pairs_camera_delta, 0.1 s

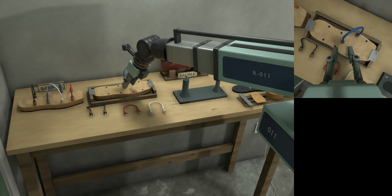R -73 -62 1213, -37 52 77, 72 -37 59, 29. Camera 713, 2 -82 -57

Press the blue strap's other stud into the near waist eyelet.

position x=+0 y=+0 z=+1 rotation rx=-0.1 ry=-0.1 rz=+0.0
